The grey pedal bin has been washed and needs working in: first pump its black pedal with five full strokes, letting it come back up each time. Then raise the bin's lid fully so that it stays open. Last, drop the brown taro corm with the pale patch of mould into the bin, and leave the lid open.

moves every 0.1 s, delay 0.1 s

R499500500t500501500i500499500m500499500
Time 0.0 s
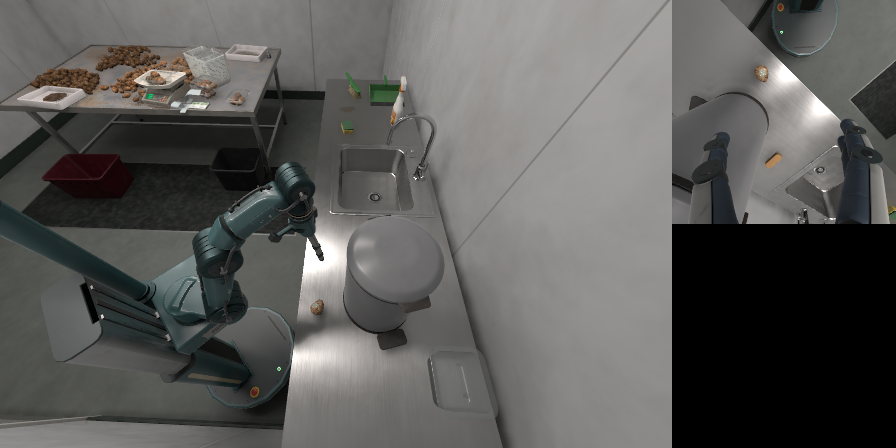C555 R477644335500600500432500573106t500437622i510562623m490562623e433617312

R502503495t500509500i500491500m500491500
R507507487501501499500t500512500i500488500m500488500
R513511478503502498500t500511499i500489499m500489499
R517515471503502498500t500508499i500490499m500490499
R518517467503502497500t500507500i500489500m500489500
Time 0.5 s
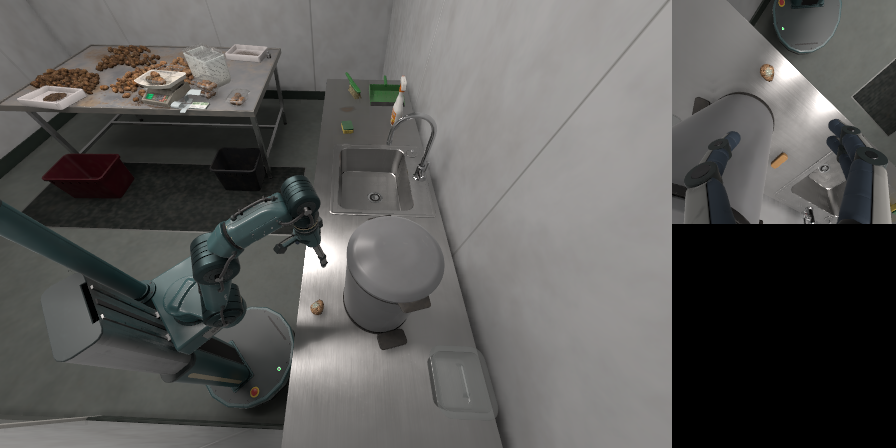C555 R482648328501600502434499575086t500449622i510549623m490549623e433616308

R518517467503502497500t500506500i500488500m500488500
R518517467503503497500t500506500i500488500m500488500
R518518468502503497500t500507500i500488500m500488500
R518517468502502498500t500508500i500488500m500488500
R518517468502502498500t500508500i500488500m500488500
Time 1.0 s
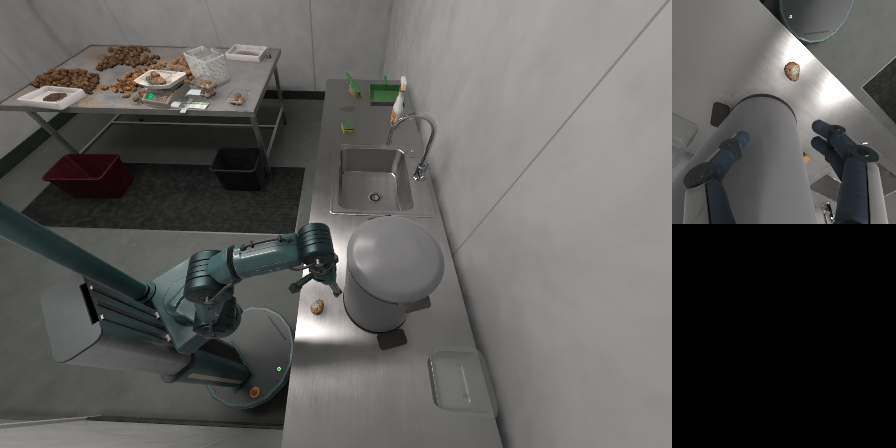C555 R492658310506600507437498578059t500459622i510533623m490533623e434617298

R518518468502503497500t500509500i500495500m500495500
R518518469502503497500t500509500i500495500m500495500
R519518470502502497500t500511500
R520519471502502496500t500503499i500496499m500496499
R520519472502503496500t500513497i500487497m500487497
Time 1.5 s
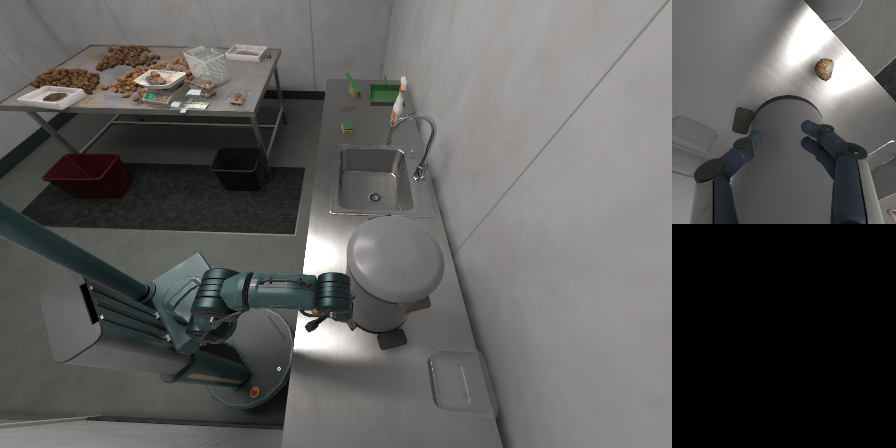C555 R503669292511599512440497580036t500472622i510523623m490523623e439621290

R521519473502504496500t500502500i500498500m500498500
R523521474502504496500t500512497i500493498m500493498
R524522477502504495500t500499501i500506501m500506501
R525523481502504494500i500505501m500505501
R527523484503504494500
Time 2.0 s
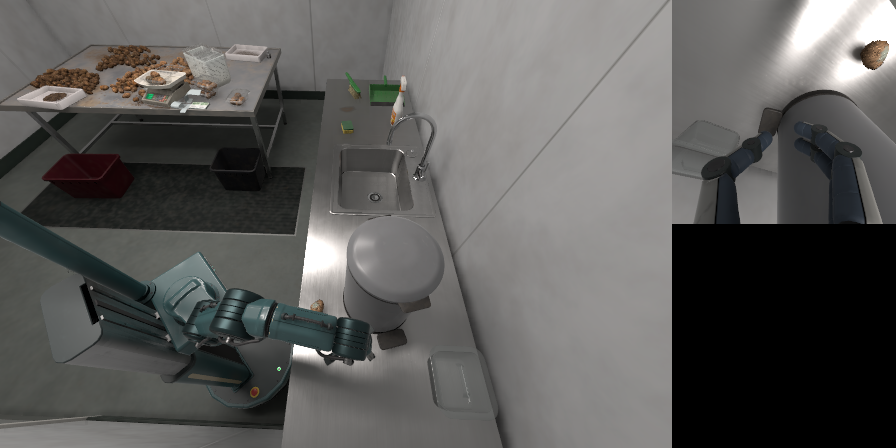C555 R517681277519597515446498584023t500480621i510518622m490518622e448628282

R529523488503505493500
R530524493503506493500
R531524498503506493500
R531524503504506492500
R528521506504505492500
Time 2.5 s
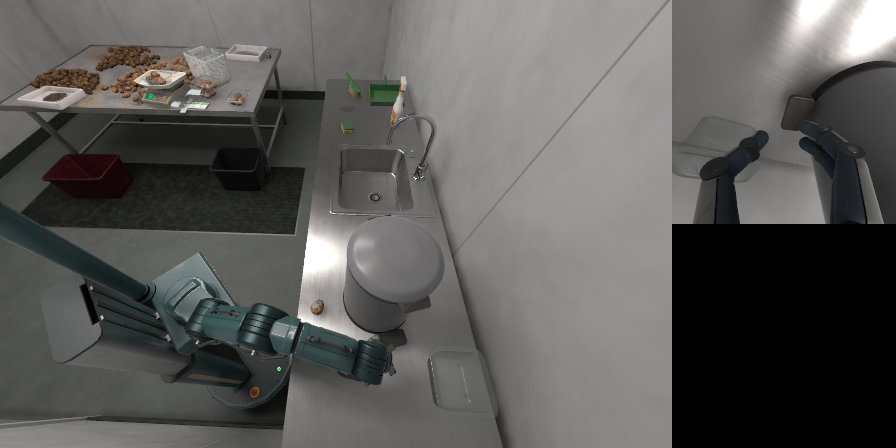C555 R534694273533593519454498589030t500477622i510522623m490522623e459639278

R522516507503504493500
R516511507502503495500
R511508506502502497500
R506504504501502498500
R502501502
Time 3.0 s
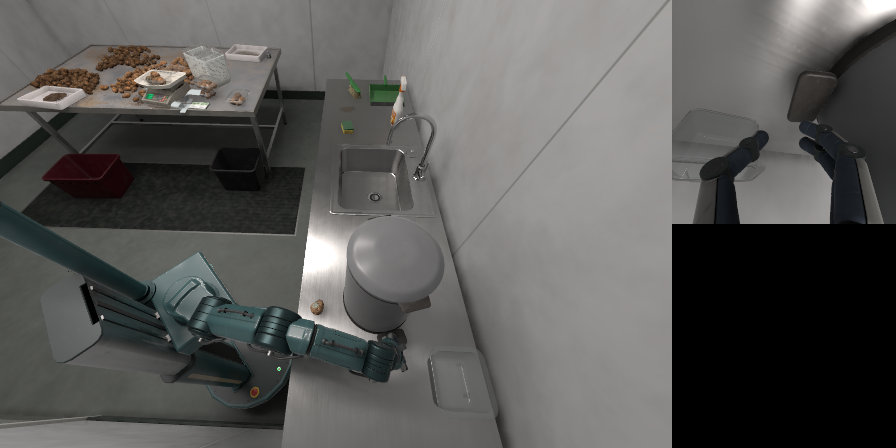C555 R544702276542589521460497591030t500477622i510522623m490522623e465647279

R499499501500500499500
hold
hold
R500506502
R501517505
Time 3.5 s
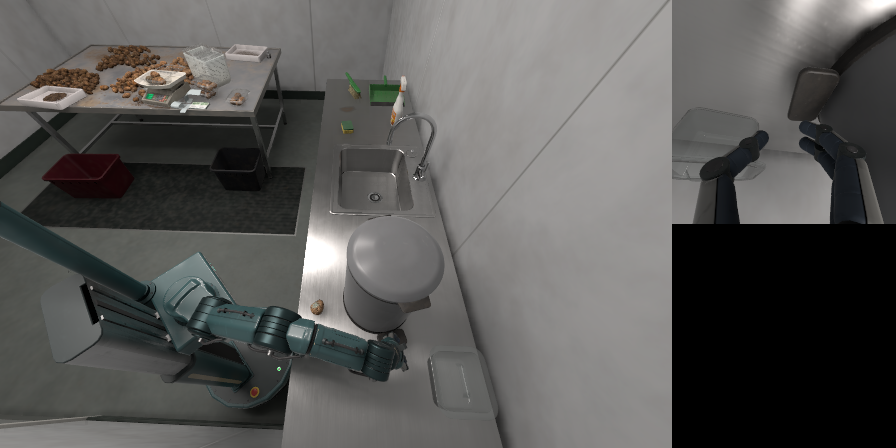C555 R545702276543588521460498592030t500477622i510522623m490522623e465647279

R501523507
R501522506
R500521503
R499519501
R499520500
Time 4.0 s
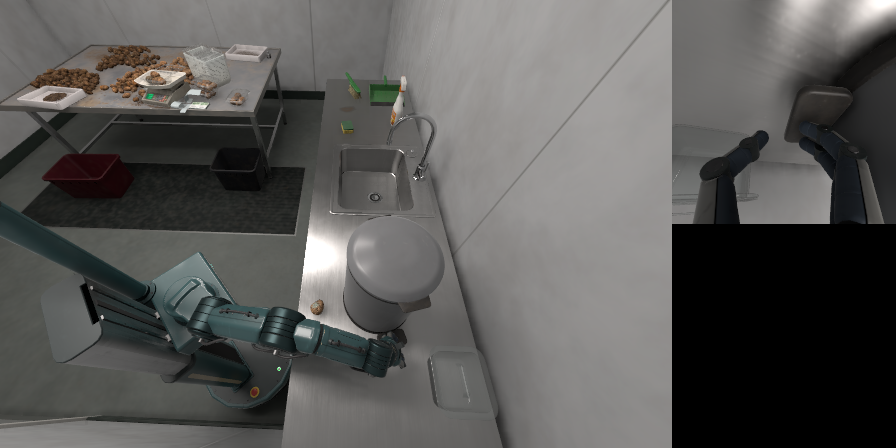C555 R546713279544588521460498592030t500477622i510521622m490522623e467651280

R499524499
R499524498i500503503e501513496
R499521497i500504504e502512496
R499516497i500505505
Ri500504505
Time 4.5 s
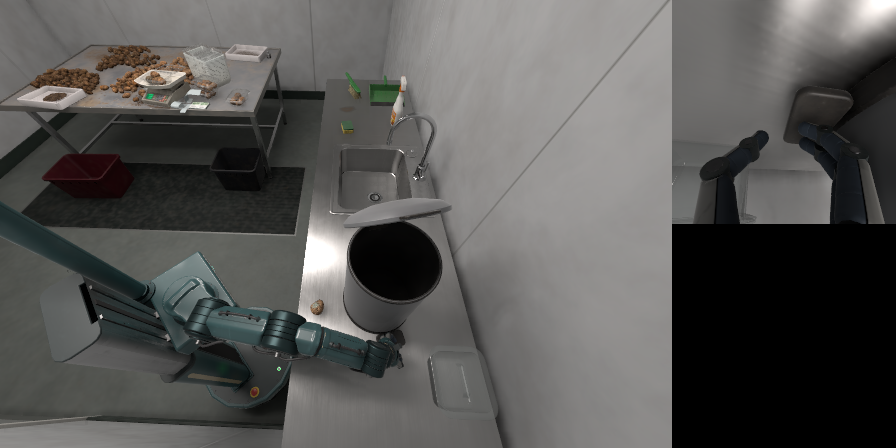C555 R546719279543587522461497592030t500477622i510521621m490522623e467655279

hold
hold
Ri500503503
hold
R499503500
R500496500
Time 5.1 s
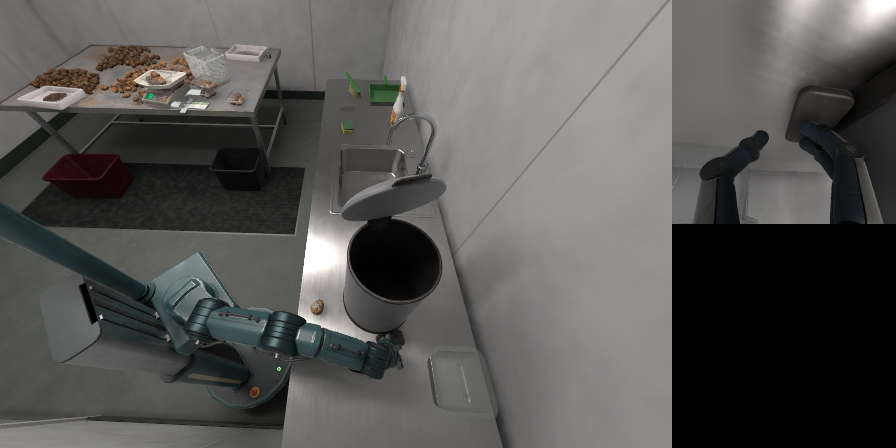C555 R546720278544587521461497592030t500477622i510522624m490522623e467656278

R500488501
R499480502
R498479501i500501499
R498483501
R499487500i500499498
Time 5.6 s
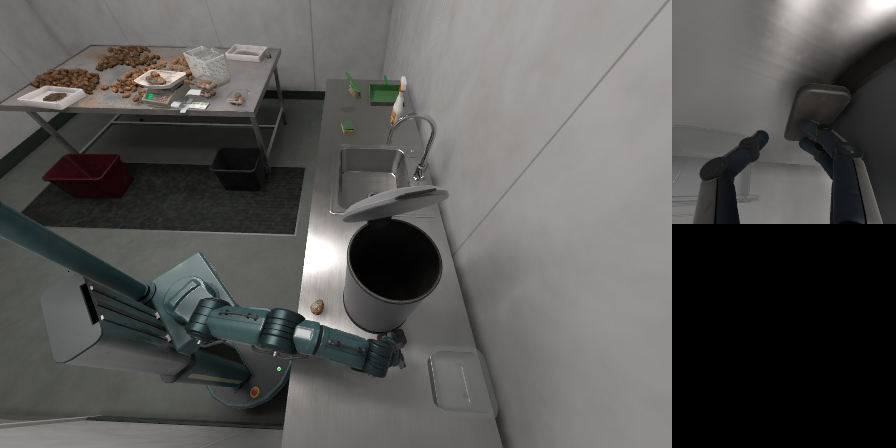C555 R546712278543588521460498592031t500477622i510524625m490522623e466652279

R499490500i500498498
R499493500
hold
R499499501
R499502501
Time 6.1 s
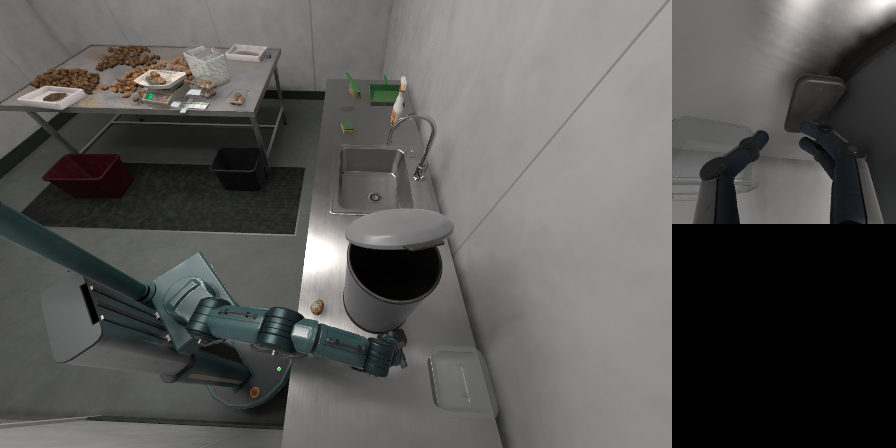C555 R546709278543588521460498592030t500477622i510522623m490522623e466650279

R499505500
R499506500
R498508500
R498510501
R499511501
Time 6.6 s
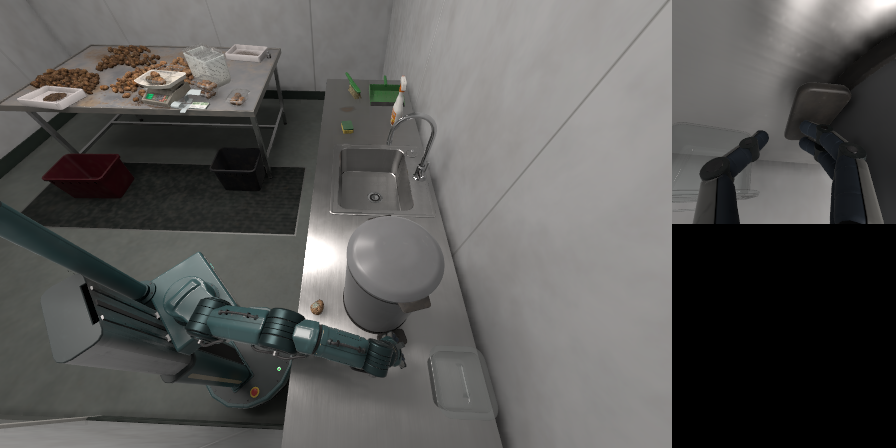C555 R546712278543588521460498592030t500477622i510522623m490522623e466651279

R499515500
R499520499
R499523499i500502503
R499522498
R499520498i500503504
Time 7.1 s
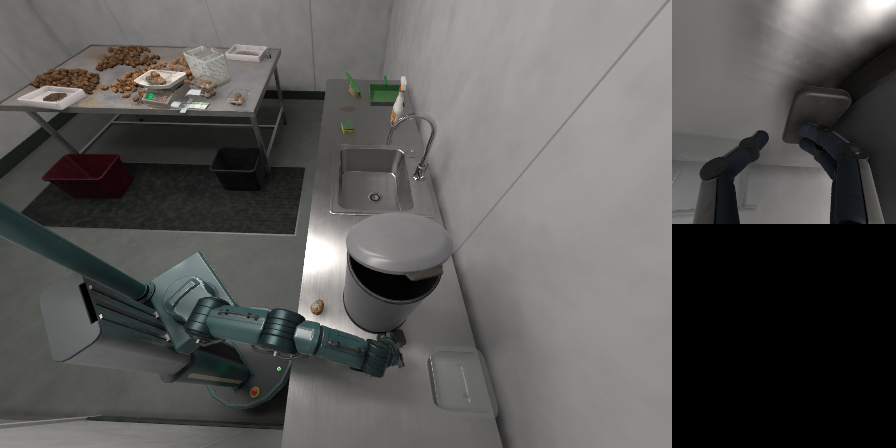C555 R546717279544587522461497592029t500477622i510520620m490522623e467654279

R499516498i500503504
R499512499i500503504
R499504499i500503504
R499495500
R499487501
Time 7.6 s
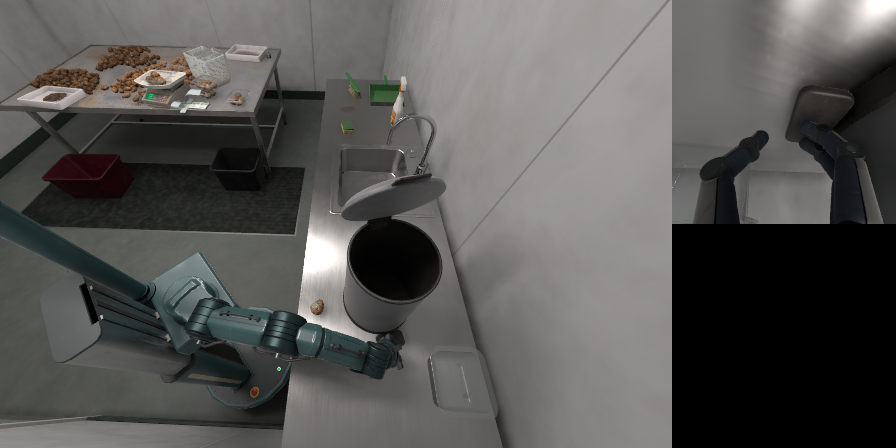C555 R546720278543588521461497592030t500477622i510523624m490522623e467655279

R499480501
R499480501
R499484501i500500499
R499487500i500499498
R499490500i500498498
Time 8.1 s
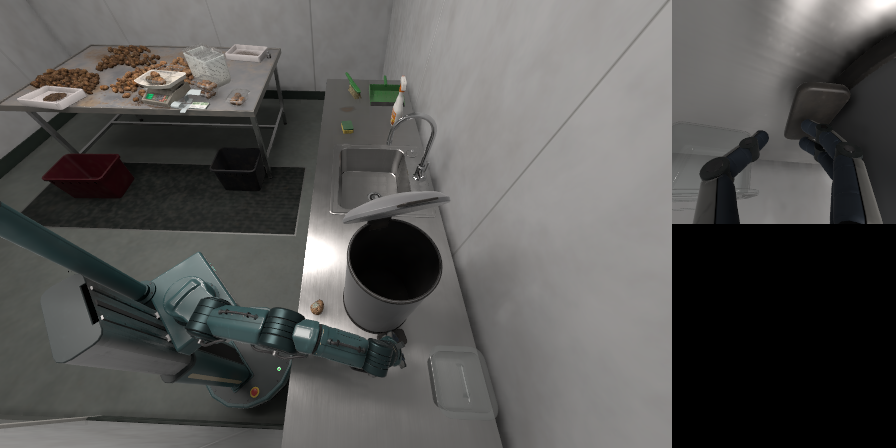C555 R546712278543588521460498592031t500477622i510524625m490522623e466651279

R499493501
R499496501
R499499501
R499502500
R498505500
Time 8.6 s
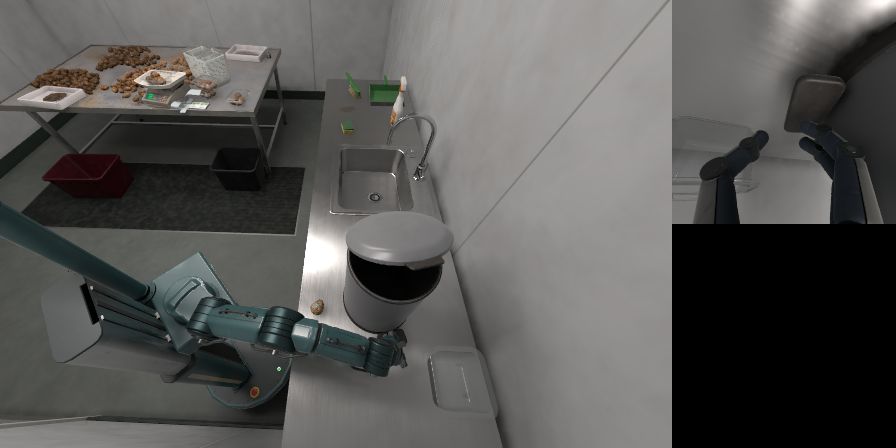C555 R546709278543588521460498592030t500477622i510522624m490522623e466650280

R498506500
R499508501
R499510501
R498512500
R498515500
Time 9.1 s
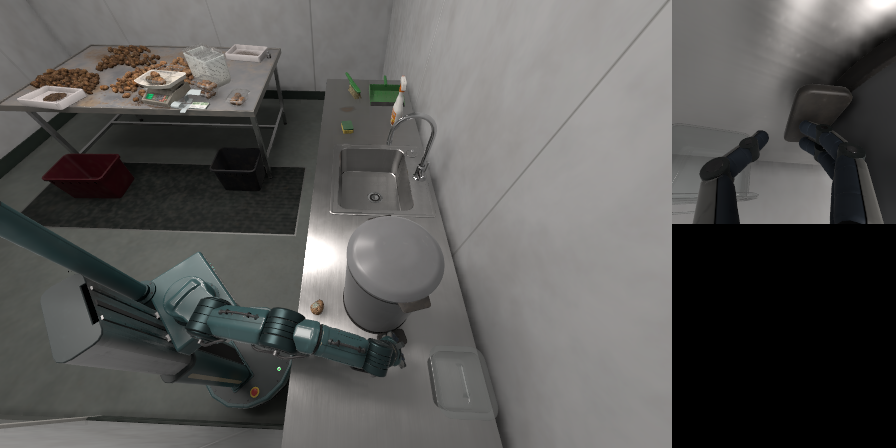C555 R546713279543588521460498592030t500477622i510522623m490522623e466652279

R499520499
R499523498i500502502
R499522498
R499520498i500503503
R499515498
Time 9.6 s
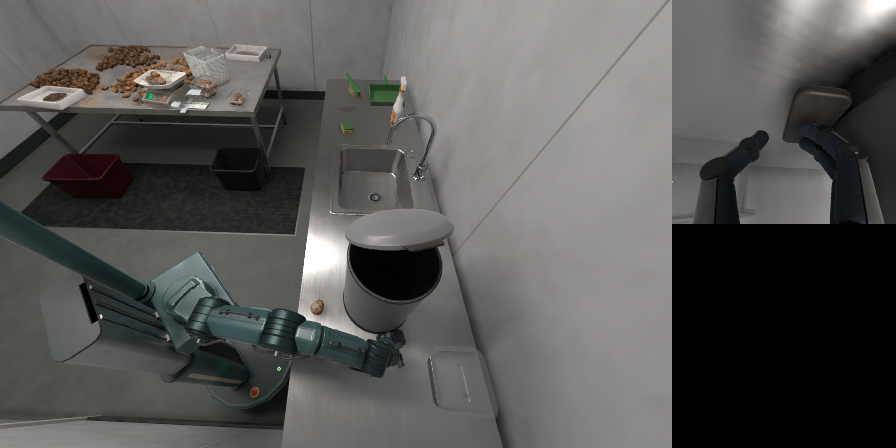C555 R546717279544587522461497592029t500477622i510520621m490522623e467654279

R499511498i500503504
hold
Ri500503503
hold
Ri500502502
R499502500
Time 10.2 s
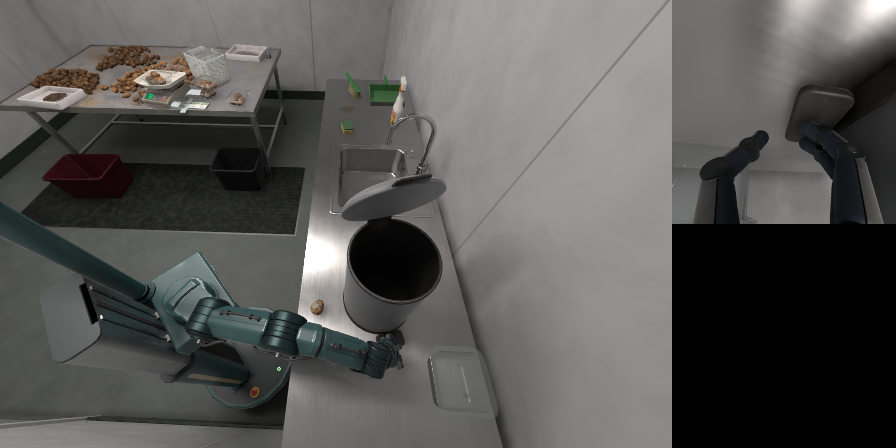C555 R546720279543588521461497592030t500477622i510522623m490522623e468655279

R499496500
R499488500
R499480501
R498479501
R498484501i500500499
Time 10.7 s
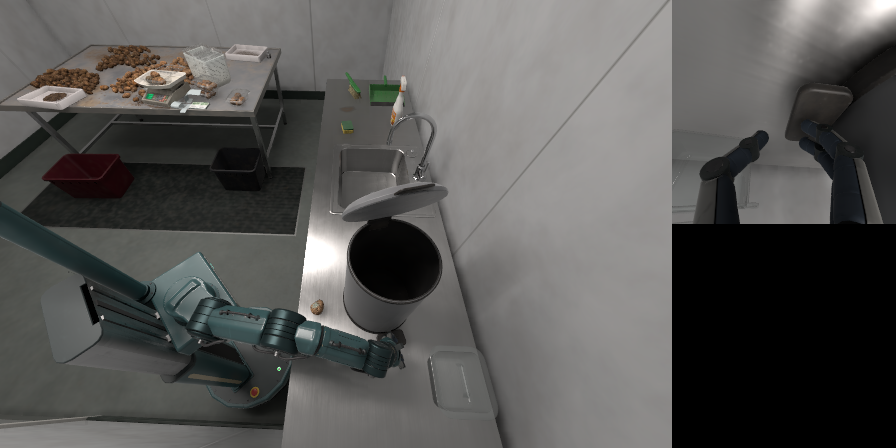C555 R546715278543588521460498592031t500477622i510524625m490522623e467653279

R499488500i500499498
R499490500i500498498
R499493501
R499496501
R499499500
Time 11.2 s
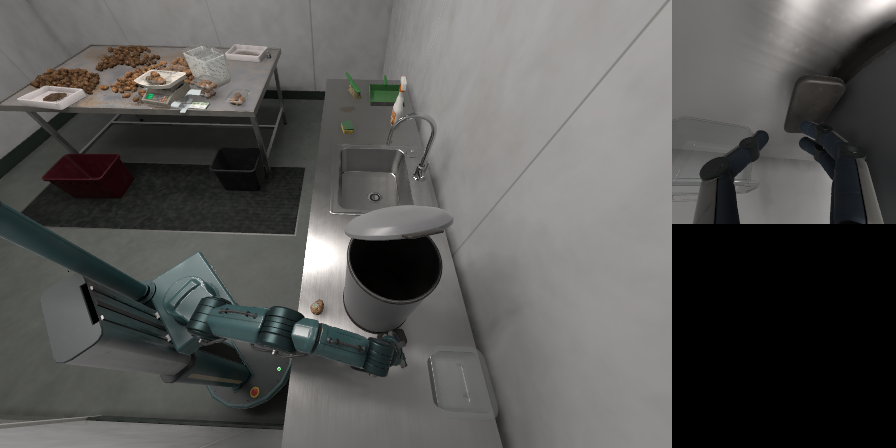C555 R546709279543588521460498592030t500477622i510522623m490522623e466650280

R499502500
R499504500
R498506501
R498508501
R499510500
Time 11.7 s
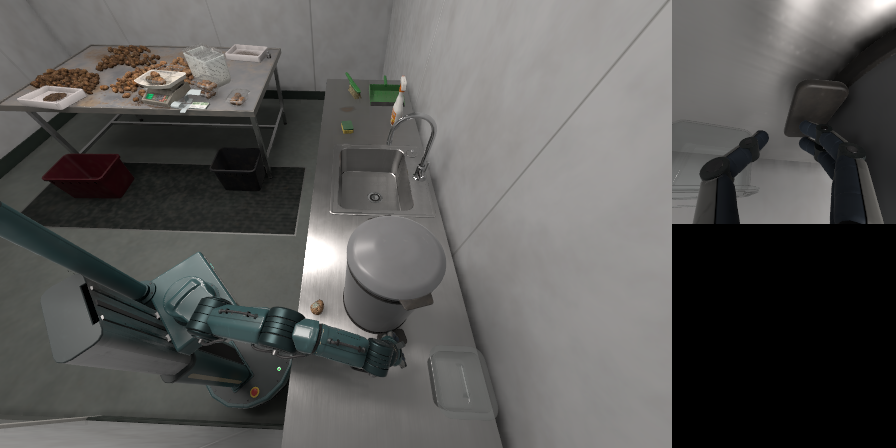C555 R546711278543588521460498592030t500477622i510522623m490522623e466651280

R499512500
R499515500
R499520500
R499523499i500502503
R499522498
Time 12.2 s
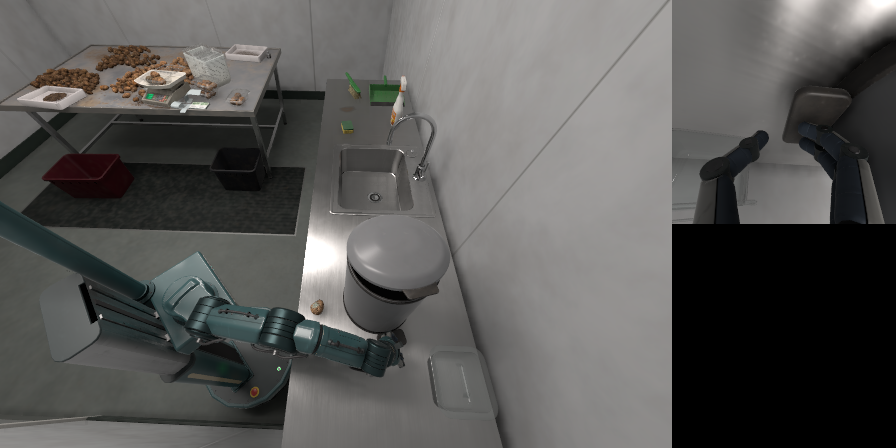C555 R546715279544587521461497592029t500477622i510520620m490522623e467653279

R499520498i500504504
R499516498i500504504
Ri500504504
R499503499i500503504
R499495500
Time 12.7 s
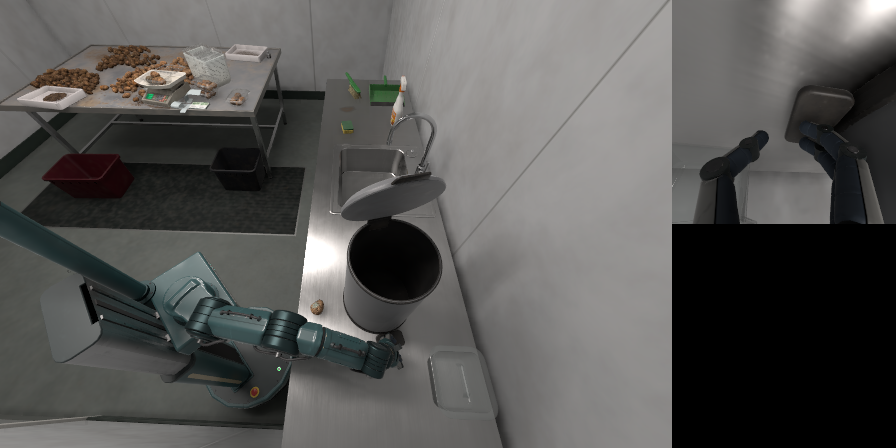C555 R546720279543588521461497592030t500477622i510522622m490522623e468655279

R499487500i500503502
R499480501i500502501
R499480501i500501500
R499484501
R499487501i500499498
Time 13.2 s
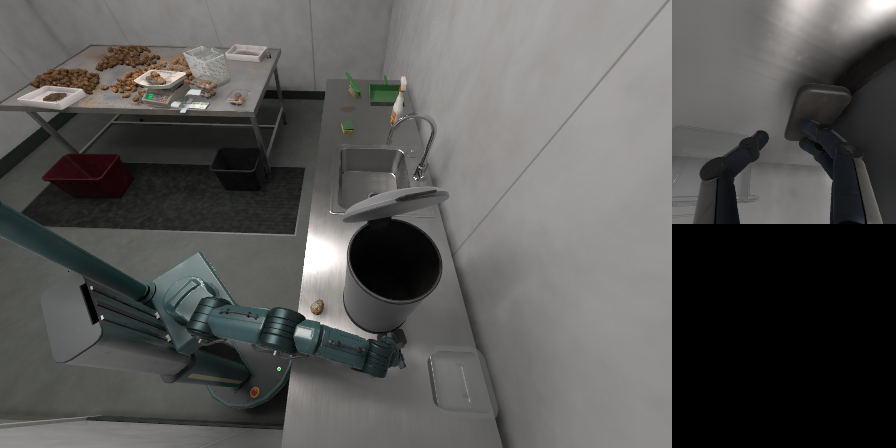C555 R546712278543588521460498592031t500477622i510524625m490522623e466652279

R499490500i500498498
R499493500
R498496500
R498499500
R499502500
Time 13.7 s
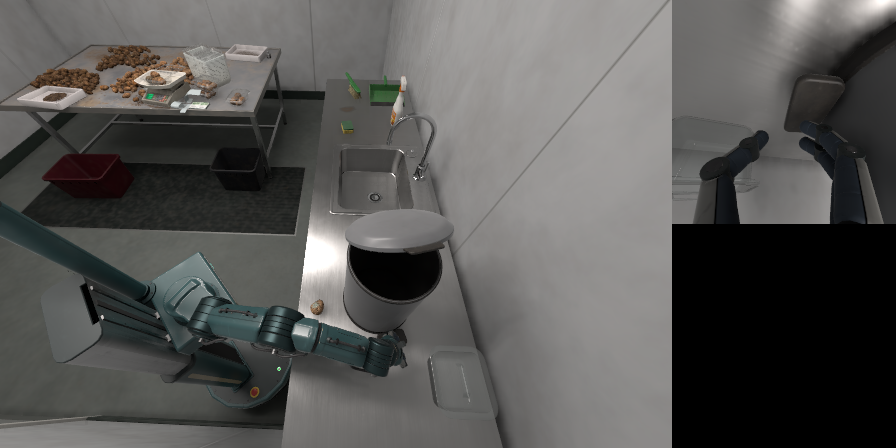C555 R546709278543588521460498592030t500477622i510522623m490522623e466650280

R499505500
R499507501
R499508501
R498509500
R498511500
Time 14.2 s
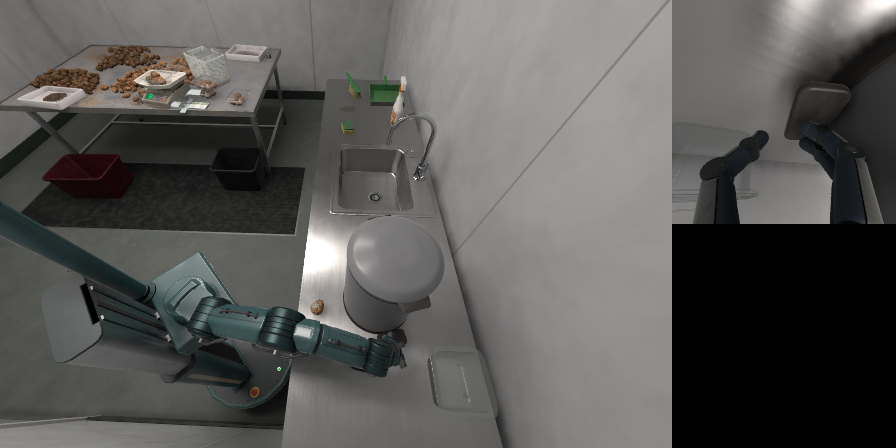C555 R546712278543588521460498592030t500477622i510522623m490522623e466651280

R498515500
R499520500
R499523499
R499522498
R499520498i500503503
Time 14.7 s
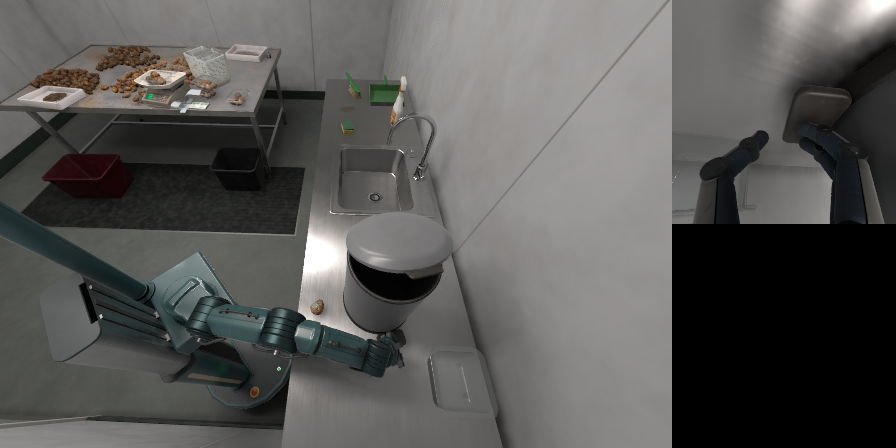C555 R546717279544587521461497592029t500477622i510520621m490522623e467653279

R499515498i500503504
Ri500503504
hold
hold
Ri500501502
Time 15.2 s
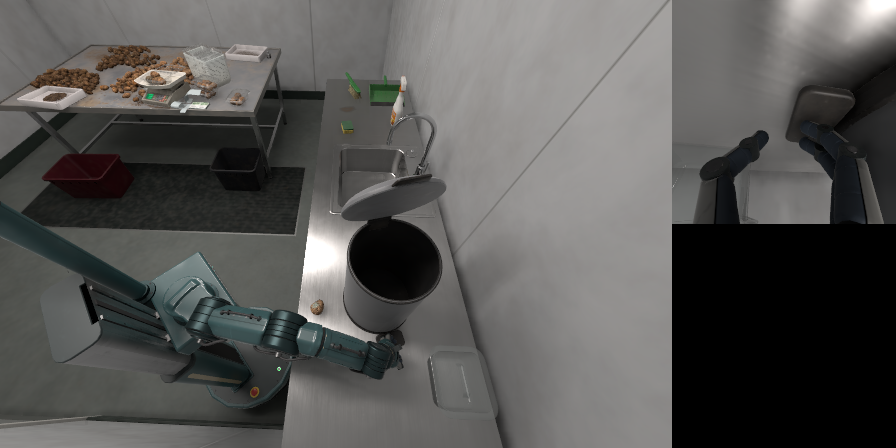C555 R546720278543588521461497592030t500477622i510523623m490522623e468655279

hold
R499503501
R499499501
R499492501
R499485501
R499481501
R499481501i500500499
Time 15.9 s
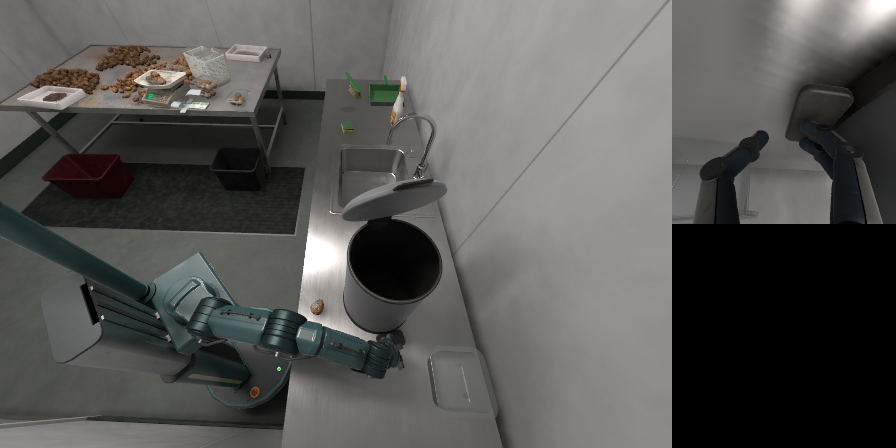C555 R546717278543588521460497592031t500477622i510523625m490522623e467653279

R499482501503501500500
R500484500507504499500
R500482498511506498500t500491500i500508499m500509500
R499477497514507497500t500484500i500515499m500516500
R499473496516508497500
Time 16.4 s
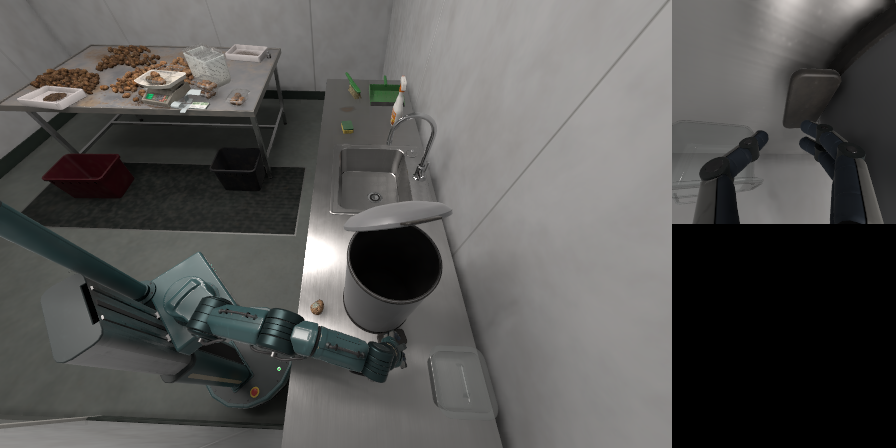C555 R546707278545585527465489593034t500476622i510524624m490523623e465650278

R498473496516508497500
R499473494516508497500
R499473494517508497500
R498473494517507498500
R497473494517507498500
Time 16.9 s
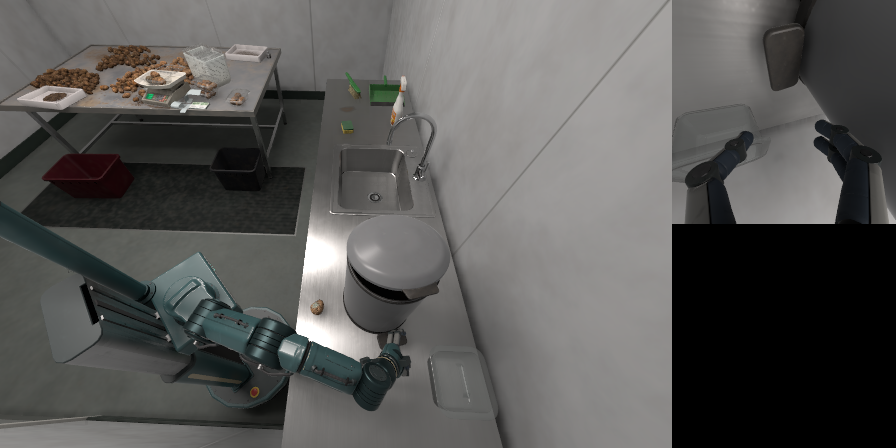C555 R547692276555571543478462590061t500462622i510537623m490537623e461647271

R498473494517507497500
R498473494517506497500
R497474494518505498500
R497474495518505498500
R497474496518504499500
